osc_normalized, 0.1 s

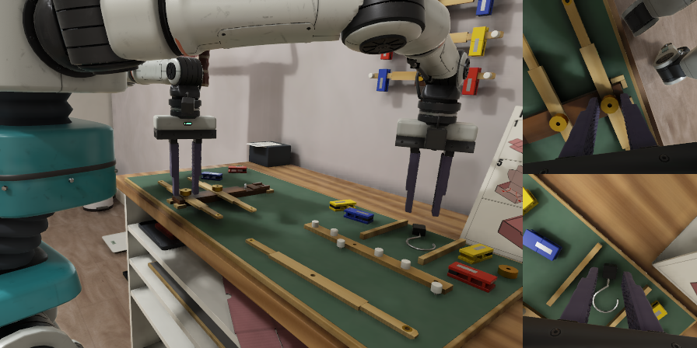R 540 -492 68, 5 2 -100, 32 -95 0, 36. L 334 -34 46, 0 0 -100, -89 46 0, 33. Base. Camera -180 -663 279, 76 61 -23, 63 -78 4

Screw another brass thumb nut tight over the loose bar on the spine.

[0.000, 0.000, 0.000, 0.000, 0.000, 0.000, 0.43, 0.000, 0.000, 0.000, 0.000, 0.000, 0.000, 1.00, 0.000, 0.000, 0.000]
